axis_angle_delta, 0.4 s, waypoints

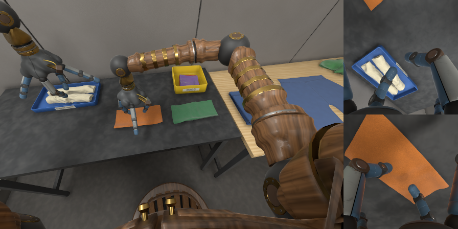R 582 101 58, 0 -1 -100, 3 100 -1, 56, tips 0 -37 179, 144 0 160, 0 38 179, -146 0 157. L 621 389 223, -1 0 -100, -98 -17 1, 30, tips 0 25 179, 146 0 157, 0 -25 179, -146 0 158. Base. Head -10 54. Camera 109 -10 645, 58 -10 -81, -17 -99 0

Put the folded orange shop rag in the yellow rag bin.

right position: -0.1 0.1 -3.5; rotation: 0.20 0.02 0.98 1.0; thumb: 0.0 0.0 0.0; index: 0.3 0.0 -0.3; middle: 0.0 0.0 0.0; ring: 0.0 0.0 0.0
left position: 0.0 0.0 0.0; gripper: 3.0; thumb: 0.0 0.1 0.0; index: -0.1 0.0 0.0; middle: 0.0 0.0 0.0; ring: 0.0 0.0 0.0
base: 0.0 0.0 0.0
